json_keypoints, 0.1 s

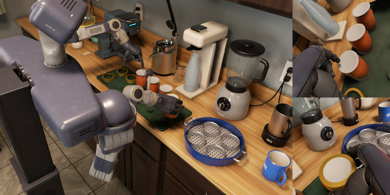R 501 -38 130, 68 35 -64, 45 -89 0, 64, tips 15 7 125, 21 84 125, 4 87 126, -13 85 122, -28 81 110. L 565 332 136, -1 0 -100, -63 77 0, 61, tips 15 5 125, 14 -98 126, 6 -43 74, -10 -40 66, -22 -39 60. Base. Camera -192 -668 841, 52 61 -60, 77 -64 2
{"right": {"points": [419.4, -80.0, 207.5, 482.1, -0.9, 130.3, 520.0, -75.4, 130.0], "thumb": [14.7, 6.9, 124.6], "index": [21.2, 84.3, 125.5], "middle": [3.9, 86.9, 125.5], "ring": [-13.0, 84.5, 121.9], "little": [-27.7, 80.8, 109.6]}, "left": {"points": [565.6, 332.4, 256.2, 539.3, 363.0, 136.2, 590.4, 300.7, 136.2], "thumb": [15.2, 4.9, 124.6], "index": [14.5, -98.0, 125.5], "middle": [6.0, -43.4, 74.1], "ring": [-9.8, -40.4, 65.9], "little": [-21.6, -39.0, 59.8]}, "base": [0.0, 0.0, 0.000]}

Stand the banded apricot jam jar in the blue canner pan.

{"right": {"points": [446.2, -124.2, 214.6, 512.7, -51.8, 137.7, 543.6, -112.8, 137.5], "thumb": [16.0, 31.2, 121.6], "index": [20.3, 71.2, 124.4], "middle": [4.8, 77.9, 124.3], "ring": [-12.7, 79.5, 121.5]}, "left": {"points": [578.2, 363.3, 250.1, 548.2, 390.5, 130.2, 608.0, 336.3, 130.1], "thumb": [15.4, 4.9, 124.6], "index": [14.4, -97.6, 125.5], "middle": [6.0, -43.5, 73.7], "ring": [-9.8, -40.4, 65.7], "little": [-21.0, -38.9, 59.1]}, "base": [0.0, 0.1, 0.000]}
